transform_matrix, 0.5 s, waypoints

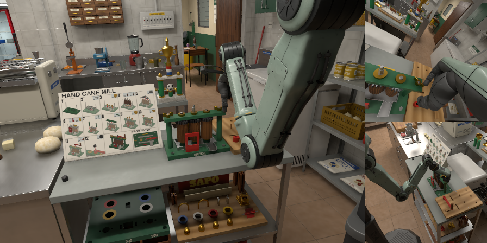R 509 -269 169, -1 0 -100, 65 -76 0, 22, tips 19 22 148, 21 74 147, 8 53 88, -13 48 78. Camera -122 492 515, 71 -59 -39, -66 -75 -5
matrix: 0.761 0.649 -0.007 0.509 0.649 -0.761 -0.005 -0.269 -0.008 -0.001 -1.000 0.169; gripper: 0.022; thumb: 0.019 0.022 0.148; index: 0.021 0.074 0.147; middle: 0.008 0.053 0.088; ring: -0.013 0.048 0.078

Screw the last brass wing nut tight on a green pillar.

matrix: 0.760 0.650 -0.007 0.508 0.650 -0.760 -0.006 -0.264 -0.009 -0.001 -1.000 0.171; gripper: 0.030; thumb: 0.019 0.020 0.149; index: 0.020 0.093 0.150; middle: 0.008 0.053 0.090
